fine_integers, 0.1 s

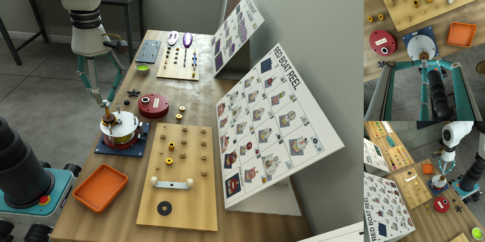R 436 -7 150, 0 0 -100, -75 -66 0, 16, tips 0 -14 198, 12 8 198, -13 7 199. Base. Camera 662 -470 530, -2 73 -68, 99 8 6
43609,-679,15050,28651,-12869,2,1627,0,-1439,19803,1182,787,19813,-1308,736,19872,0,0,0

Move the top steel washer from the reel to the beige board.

44576,-1697,15750,28127,-13985,-19,167,0,-778,19612,316,241,19501,-288,224,19528,-6,8,1
